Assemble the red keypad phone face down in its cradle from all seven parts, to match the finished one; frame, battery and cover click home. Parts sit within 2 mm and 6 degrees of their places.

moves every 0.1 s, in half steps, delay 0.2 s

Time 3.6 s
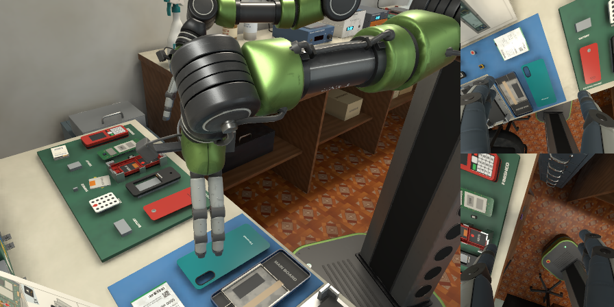C534 R473595456491600497542506590126t500425646i512574647m488574647e570533489 L494585346496600500479499598126t500575645i512426647m488426647e578518365

R502498500 L502498500
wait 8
Rt500501500i500499500m500499500 L506498503500500502500
R508498503503494505500t500509500i500491500m500491500 L521498507497502508500
R516496504509488509500t500512500i500488500m500488500 L543496512496506514500
R525492508516478514500t500511500i500489500m500489500 L574494520491508523500
R533490509520472517500t500510499i500490499m500490499 L597490526488512531500
R537488511524466519500t500511500i500489500m500489500 L615490532485514536500
R541490512523464521500t500511500i500489500m500489500 L623488533483516538500
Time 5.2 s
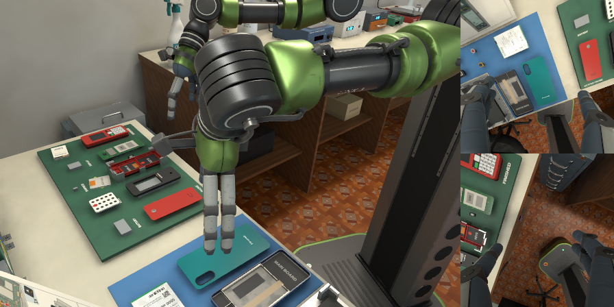C534 R475595457486599502535503594107t500437646i512561647m488561647e575534490 L500584348488599497482500598126t500575645i512426647m488426647e592527371

R539490512525464522500t500512500i500488500m500488500 L625490534481516538500
R537492511525464520500t500511497i500489496m500489496 L623490533481514538500
R537492511525462520500t500511493i500489492m500489492 L619492533479514535500
R537492513524462519500t500512486i500487485m500487485 L611492532479514533500
R538492513524462519500t500512486i500488487m500488487 L595492528482512528500
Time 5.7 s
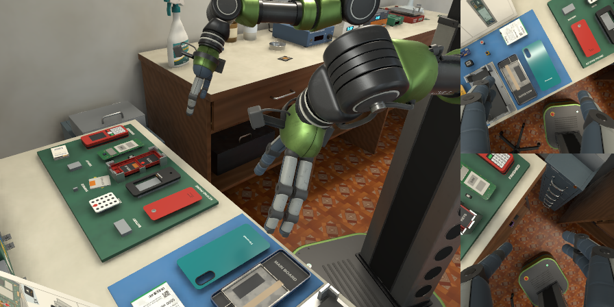C534 R482593459470595513511490599072t500455644i512543645m488543645e586535491 L524582354461591488491509599126t500575645i512426647m488426647e626536387

R539490512524462517500t500511490i500489491m500489491 L574492520485508520500
R538492513524460517500t500507497i500496498m500496498 L545494512
R538492513524460516500t500506496i500496498m500496498 L522498505495502505500
R538492513524460516500t500503500i500497500m500497500
R537490511522460515500t500507497i500495498m500495498 L502500500
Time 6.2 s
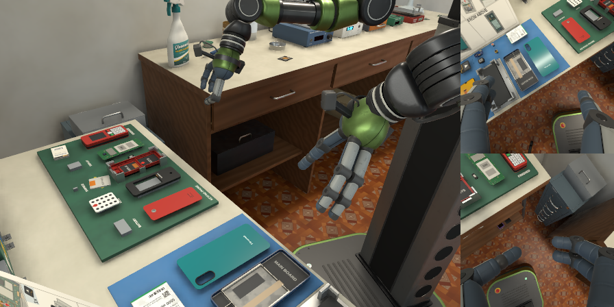C534 R489591462454587518487473595041t500471630i512528631m488528631e596536494 L540580359446582481496519598126t500575645i512426647m488426647e643534399

R538490513522460515500t500513494i500490496m500490496
R540492516522460515500t500502500i500498500m500498500
R540492516522460515500t500506498i500494499m500494499
R538490515522458513500t500494504i500503502m500503502
R538490513522458513500i500503502m500503502
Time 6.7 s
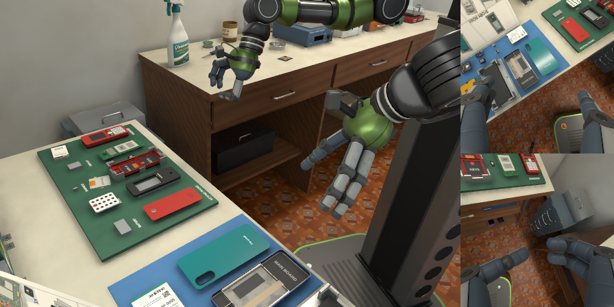C534 R496589465440578516465456583024t500480626i512521629m488521629e607535498 L540581358446582481496519598126t500575645i512426647m488426647e643534399

R538490513523458511500
R538492515523458511500
R538490515521458511500
R538492517521458509500
R538490515521458509500
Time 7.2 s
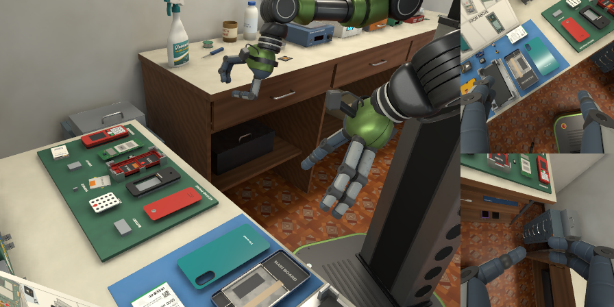C534 R504587467430571508447441561031t500476629i512524631m488524631e617533501 L540581359446582481496519598126t500575645i512426647m488426647e643534399

R538490515521456509500
R538490515521456509500
R538490515519456507500
R536490515519456507500
R536492515520458505500
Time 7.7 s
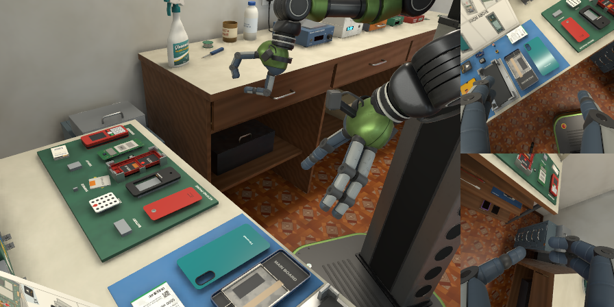C534 R511585470425565495437430533031t500475629i512524631m488524631e626530503 L540580359446582481496519598126t500575645i512426647m488426647e643534399

R534490515520460505500
R528492514516466502500
R523494509512472502500
R513496506
R508498503504492501500
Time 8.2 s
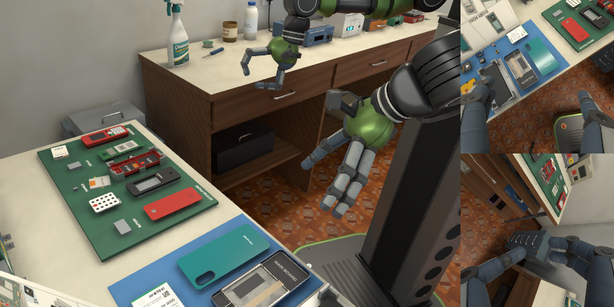C534 R518583473426565482434425505031t500475629i512524631m488524631e632528502 L540580359446582481496519598126t500575645i512426647m488426647e643534399

hold
hold
hold
B503499504
B512495514
B526489530
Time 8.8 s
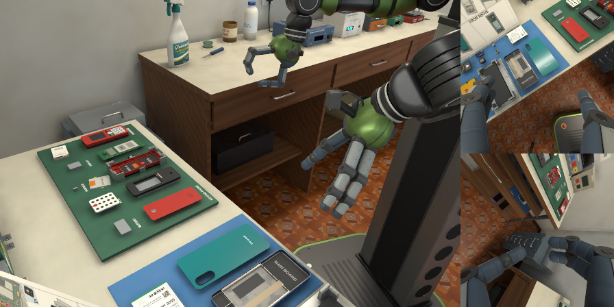C534 R519583473427565480434425500031t500475629i512524631m488524631e632528501 L540580359446582481496519598126t500575645i512426647m488426647e643534399

B540484545
B550481557
B557479565
B560479569
B559479567
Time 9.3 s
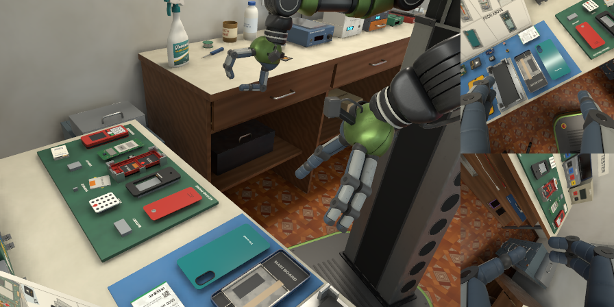C534 R498583458430565469435425491031t500475629i512524631m488524631e601528502 L535580348449582474482520596126t500575645i512426647m488426647e629534402

B554481561
B545483552
B533488540
B519492524
hold
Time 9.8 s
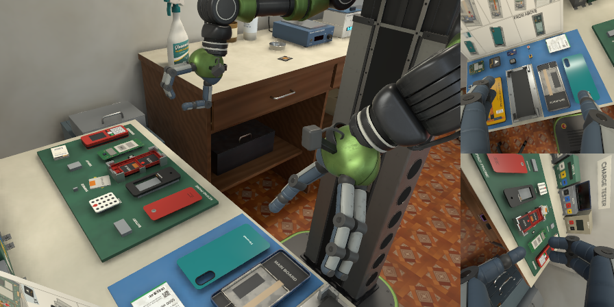C534 R468584429439565455438425477031t500475629i512524631m488524631e564527495 L529581329456582464462519590126t500575645i512426647m488426647e611534403

hold
hold
hold
hold
hold
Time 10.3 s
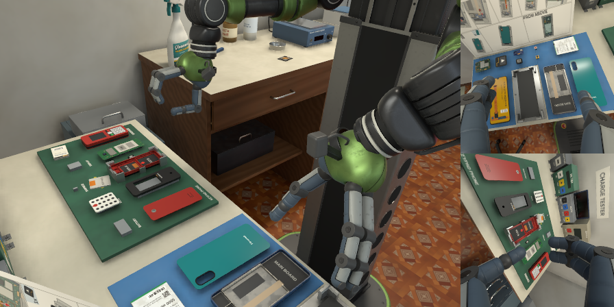C534 R468583426440565453439425475031t500475629i512524631m488524631e562527494 L531580328457582462459519589126t500575645i512426647m488426647e610534403

hold
hold
hold
hold
R500500496501504498500t500496500i500503500m500503500
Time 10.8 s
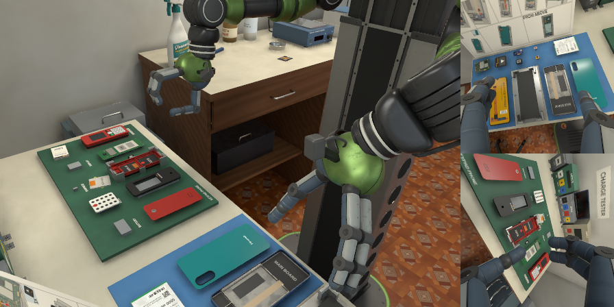C534 R466583425440565453438425475031t500475629i512524631m488524631e561528494 L529581327457582462459519589126t500575645i512426647m488426647e610534403

R494506487504512493500
R486512473507522488500t500497500
R478516462510530483500
R475520455510536478500
R473520452511540477500
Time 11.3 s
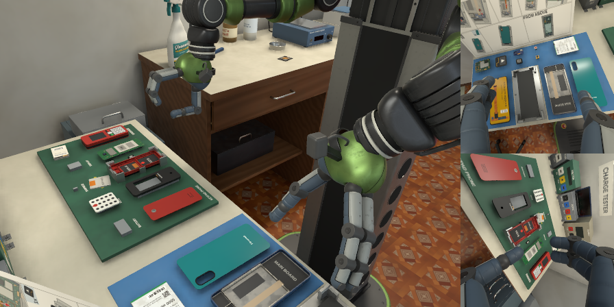C534 R465584423439568459434428478038t500472629i512526631m488526631e555530493 L530580327457582462459519589126t500575645i512426647m488426647e610534403

R474520450510540476500
R474520450510540476500
R474520450508540475500
R474520450506542474500
R473520452504542472500
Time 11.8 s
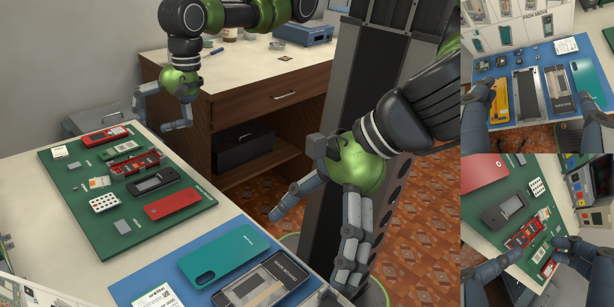C534 R460589413443580481419441494038t500472629i512527631m488527631e537535481 L529580327457582462459519589126t500575645i512426647m488426647e610534403

R473520452503540471500
R473520452500540472500
R473520452499540474500
R472520453497540473500
R472520453497540473500
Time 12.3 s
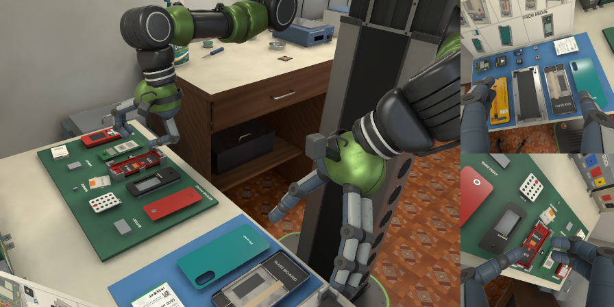C534 R454594403457590499411458518038t500472629i512527631m488527631e523536467 L529581327457582462459519589126t500575645i512426647m488426647e610534403

R472520453494542474500
R472520453494542474500
R472520453492542474500
R471520455489540475500
R471520455489540475500
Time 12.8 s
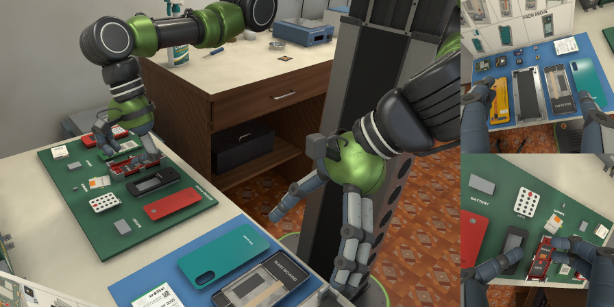C534 R448599394476597506414475545038t500472629i512527631m488527631e509532455 L529581327457582462459519589126t500575645i512426647m488426647e610534403

R471520455488540477500
R472522456488540477500
R473524459486538480500
R478526466487532483500
R485528475491524488500
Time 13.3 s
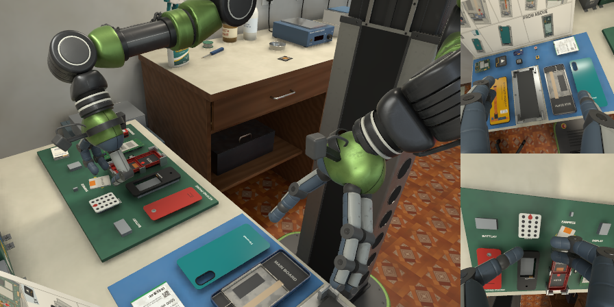C534 R443603384494600504428493569038t500472629i512527631m488527631e497527447 L529581327457582462459519589126t500575645i512426647m488426647e610534403

R492520486494514494500
hold
hold
hold
hold
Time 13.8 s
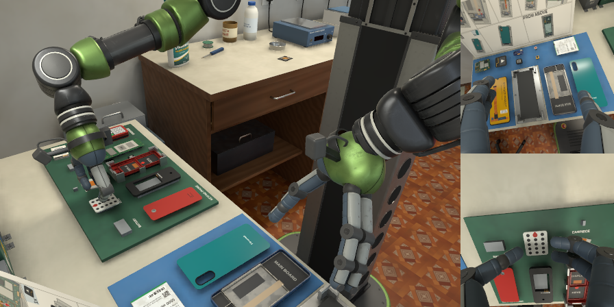C534 R440608380501600499437502578038t500472629i512527631m488527631e493524445 L529581327457582462459519589126t500575645i512426647m488426647e610534403

hold
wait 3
R503506502498500499500
R504516500
R503526499
R502528501
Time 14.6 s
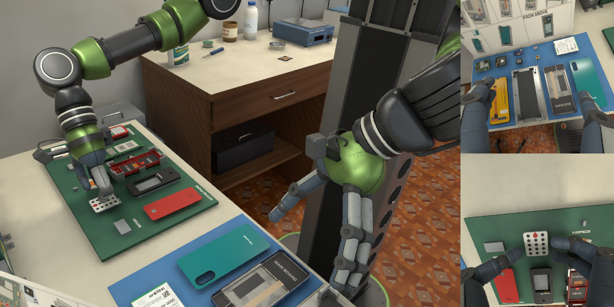C534 R440608380501600498437502578038t500472629i512527631m488527631e493524445 L529581327457582462459519589126t500575645i512426647m488426647e610534403

R500524500
R502514501
R502506501
hold
R502500501
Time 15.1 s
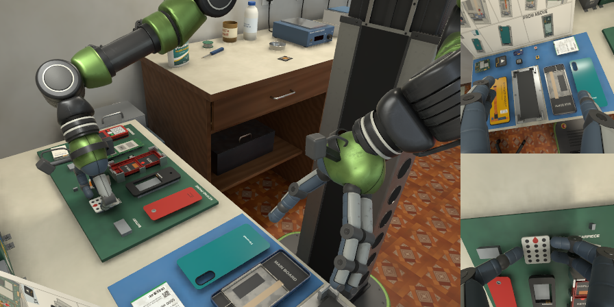C534 R440613379502600498437503578038t500472629i512527631m488527631e491523443 L529581327457582462459519589126t500575645i512426647m488426647e610534403

Rt500505500i500495500m500495500
hold
Rt500505500i500495500m500495500
Rt500501500i500499500m500499500
Rt500502499i500499499m500499499
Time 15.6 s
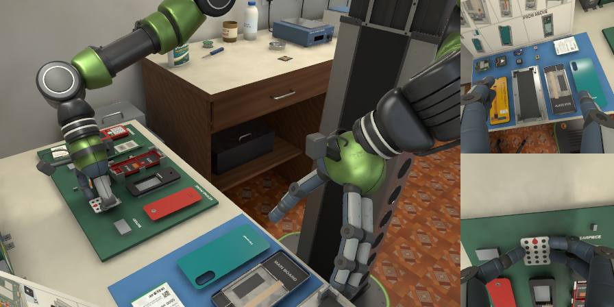C534 R440613379502600498437503578030t500476630i512523631m488523631e491522443 L529581327457582462459519589126t500575645i512426647m488426647e610534403

Rt500503498i500498498m500498498
Rt500504498i500497498m500497498
Ri500497499m500497499
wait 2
R502482504
R503466506
R509452521
R516452544
R528466574
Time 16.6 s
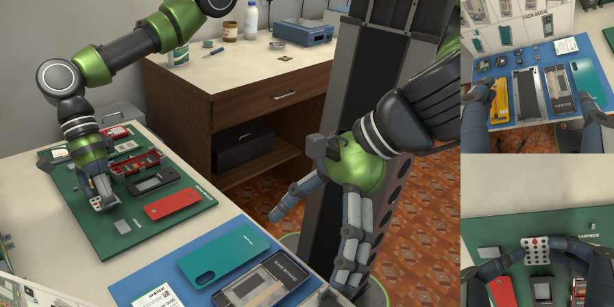C534 R440611380502600498437503578030t500476629i512523631m488523630e493524445 L529581327457582462459519589126t500575645i512426647m488426647e610534403

R538482601
R546494617501500498500
R547498622
R547498622
R543502617
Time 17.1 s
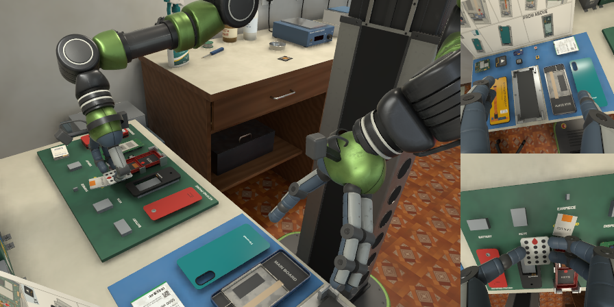C534 R447605397502600498438503578030t500476629i512523631m488523630e507532459 L529580327457582462459519589126t500575645i512426647m488426647e610534403

R538512598
R528524574
R517530542
R509530521
R503520506
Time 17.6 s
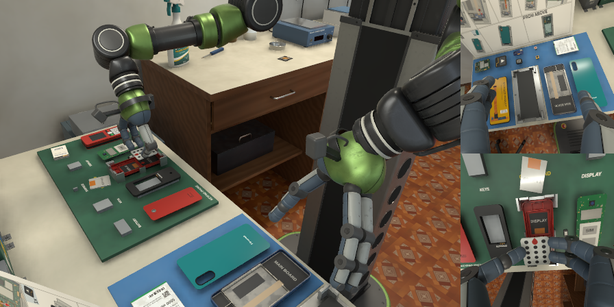C534 R454608417502600497437503578030t500476629i512523631m488523630e519535468 L530580327457582462459519589126t500575645i512426647m488426647e610534403

hold
hold
R502500501
hold
hold
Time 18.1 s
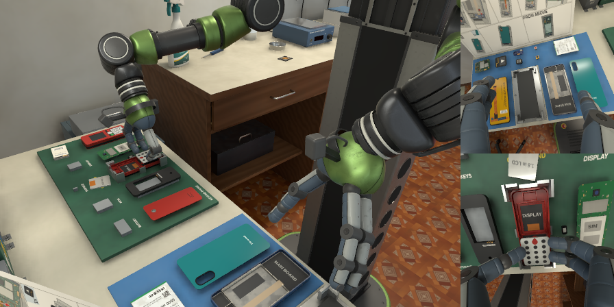C534 R455611419502600498437503578030t500476629i512523631m488523630e519535468 L529581327457582462459519589126t500575645i512426647m488426647e610534403

hold
R503500499
hold
R503504499
R503506499
R502508501
hold
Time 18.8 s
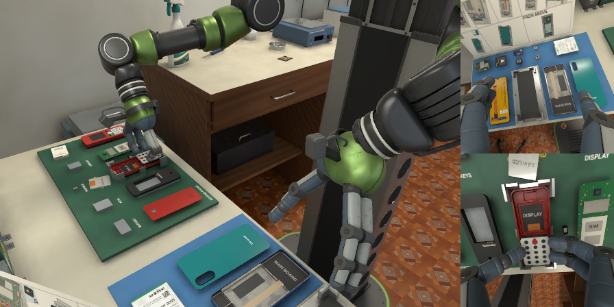C534 R455612418502600498437503578030t500476629i512523631m488523630e519535468 L529581327457582462459519589126t500575645i512426647m488426647e610534403

hold
R502500501
hold
hold
hold
R500500500
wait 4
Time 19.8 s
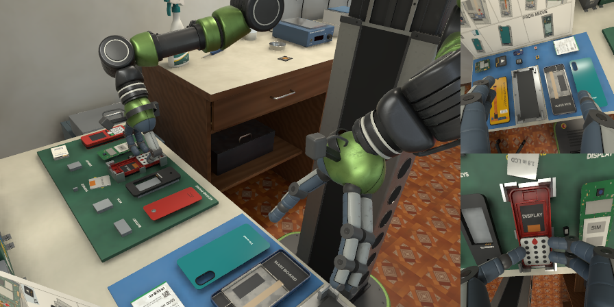C534 R455612418502600498437503578030t500476629i512523630m488523630e518535468 L529580327457582462459519589126t500575645i512426647m488426647e610534403

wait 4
R501498498
hold
hold
R502500501
hold
hold
hold
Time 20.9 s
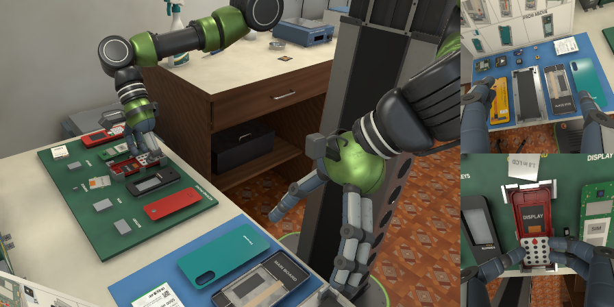C534 R455612418502600498437503578030t500476629i512523630m488523630e518535468 L529580327457582462459519589126t500575645i512426647m488426647e610534403

Rt500503499i500498500m500498500
Rt500501500i500499500m500499500
Rt500499500i500501500m500501500
Rt500498500i500502500m500502500
hold
Ri500502500m500502500
Ri500502500
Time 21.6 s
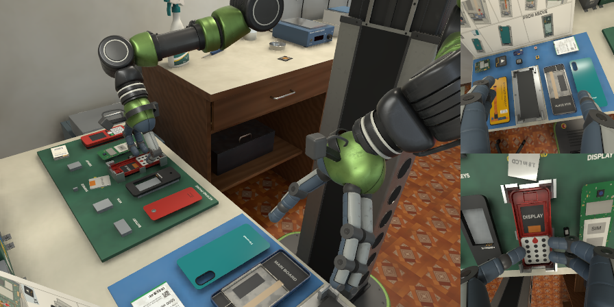C534 R455612418502600498437503578032t500475629i512524630m488524630e518535468 L529581327457582462459519589126t500575645i512426647m488426647e610534403

Rt500499500m500502500
hold
Rt500498500
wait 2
Rt500501500
R502496501t500501500
R502494501
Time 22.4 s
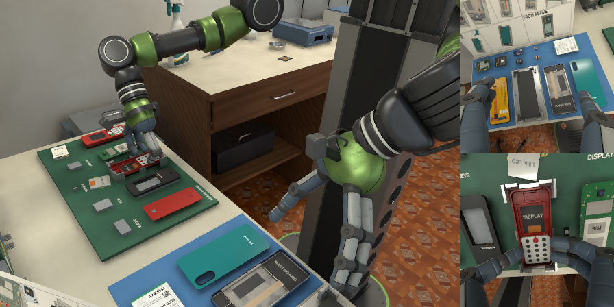C534 R455612418502600498437503578036t500473629i512525630m488526630e518535468 L529580327457582462459519589126t500575645i512426647m488426647e610534403

R502492501t500507501i500492501m500492501
Rt500511500i500488500m500488500
Rt500511500m500488500
Rt500502499i500498499m500498499
Rt500502500i500497500m500497500
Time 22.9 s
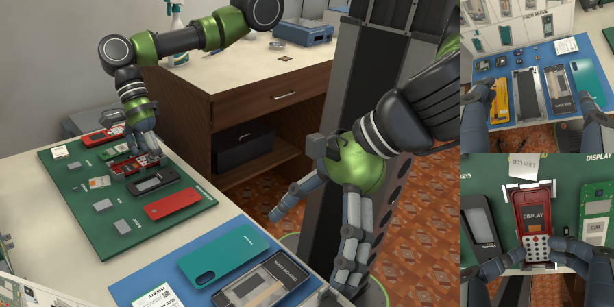C534 R455612418502600498437503578020t500481629i512518631m488518631e519535468 L529580327457582462459519589126t500575645i512426647m488426647e610534403

Rt500501500i500499500m500499500
Rt500504499i500497499m500496499
Rt500500501i500499500m500499500
Rt500502499i500498499m500498499
Rt500499501i500501501m500500501
R500500500502500504500t500502499i500499500m500499500
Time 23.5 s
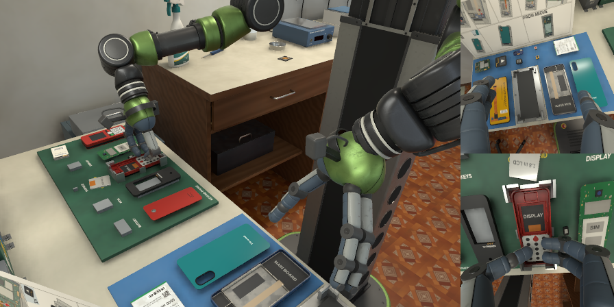C534 R455612418502600498437503578011t500485629i512513630m488513630e519535468 L529580327457582462459519589126t500575645i512426647m488426647e610534403

R497498498508500509500t500503499i500498500m500498500
R495500497512500511500i500498499m500498499
R497504498t500500501i500500501m500501500
R498508499m500501500
R500508500i500501501
hold
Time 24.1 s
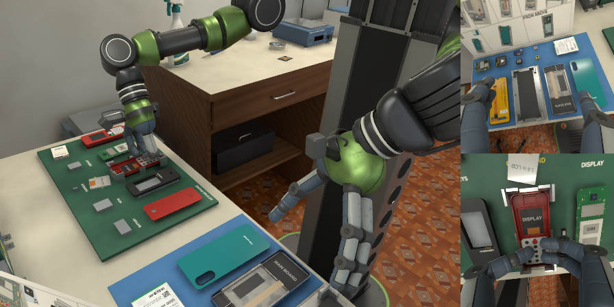C534 R454612418497600503438495578009t500487629i512513631m488513630e519535468 L529580327457582462459519589126t500575645i512426647m488426647e610534403

Rt500499500
R501500503
hold
R499500502
hold
R499496502
R502488501
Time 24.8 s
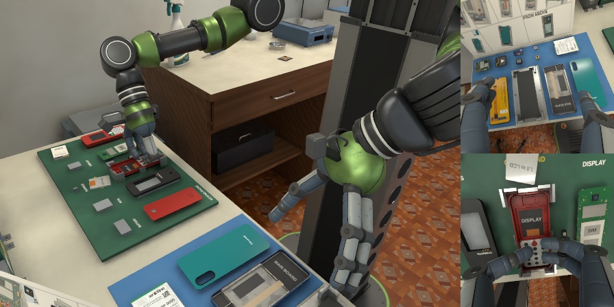C534 R453613418497600503438495578010t500486629i512513631m488513630e519535468 L529580327457582462459519589126t500575645i512426647m488426647e610534403

R502484501
R503486502
hold
R502496501
hold
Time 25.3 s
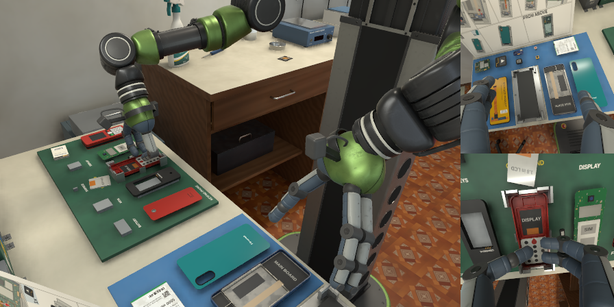C534 R453611418497600503437495578010t500486629i512513631m488513630e519535468 L529580327457582462459519589126t500575645i512426647m488426647e610534403

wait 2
R500484500
R497470498500502500500t500496500i500504499m500505500
R483464485500506500500t500489500i500511499m500511500
R466470471498512499500i500510500
R443480451495520497500
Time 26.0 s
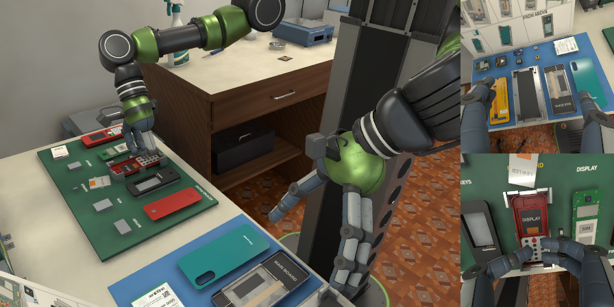C534 R453608417497600504438495578014t500484629i512515630m488515630e519535468 L529580327457582462459519589126t500575645i512426647m488426647e610534403

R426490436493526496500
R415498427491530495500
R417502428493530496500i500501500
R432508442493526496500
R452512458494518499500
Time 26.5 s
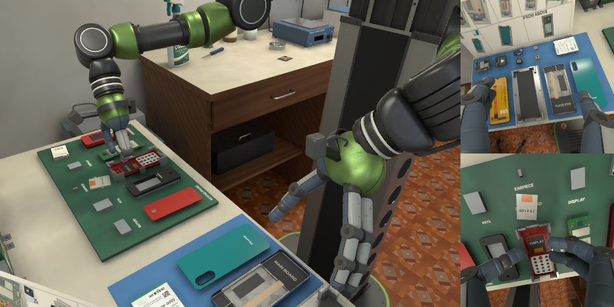C534 R440605406500600500451500587031t500475629i512523631m488524630e504532460 L529581327457582462459519589126t500575645i512426647m488426647e610534403

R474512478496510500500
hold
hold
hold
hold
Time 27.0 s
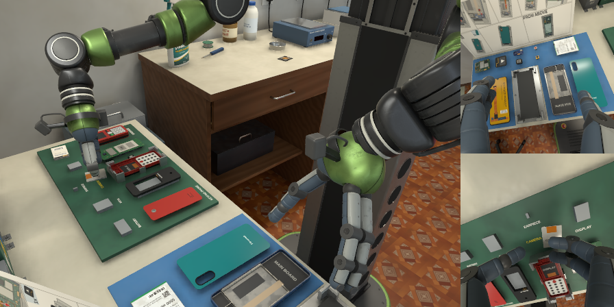C534 R432608399501600497460503592032t500475629i512524631m488524630e497529456 L529580327457582462459519589126t500575645i512426647m488426647e610534403

R496498514500498500500
R491498527500496500500
R487498539500494500500
R486500540500494500500
R490500529
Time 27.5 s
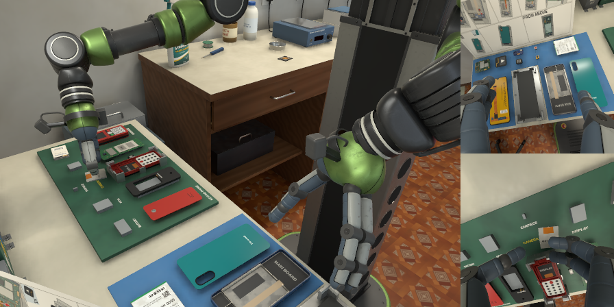C534 R430608402501600497459503591032t500475629i512524631m488524630e497529457 L529581327457582462459519589126t500575645i512426647m488426647e610534403

hold
hold
hold
hold
R502510501
R502524501
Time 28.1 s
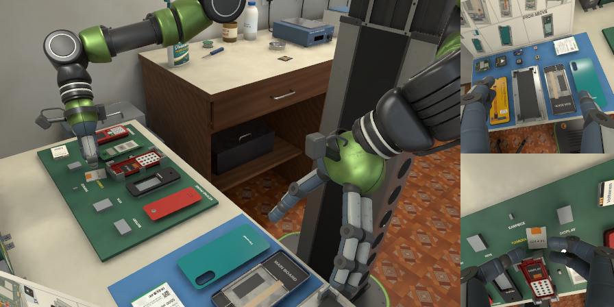C534 R429608406501600497457503590032t500475629i512524631m488524630e496529458 L529581327457582462459519589126t500575645i512426647m488426647e610534403

R502536501
R502540501
R502534501
R502524501
hold
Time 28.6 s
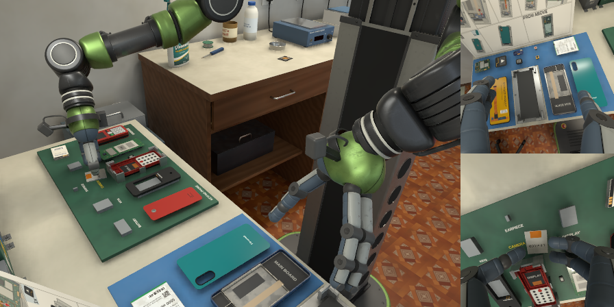C534 R429614406501600497457503590032t500475629i512524631m488524630e494528457 L529580327457582462459519589126t500575645i512426647m488426647e610534403

hold
hold
Rt500504500i500496500m500496500
Rt500505500i500495500m500495500
Ri500495500
Rt500501500i500499500m500500501
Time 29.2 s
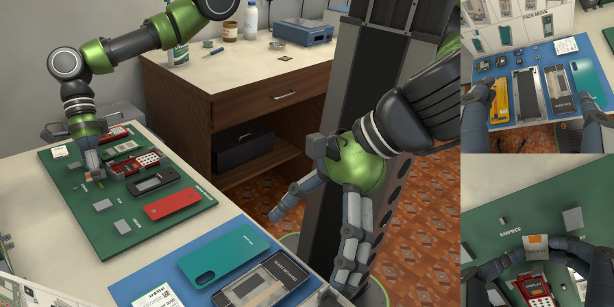C534 R429616406501600497457503590029t500477629i512522631m488522630e493527456 L529580327457582462459519589126t500575645i512426647m488426647e610534403

Rt500502499i500499499m500499499
Rt500504498i500498499m500498499
hold
Ri500497499m500497499
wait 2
R502480501502498501500
R502460501501496503500
R503440502500490504500
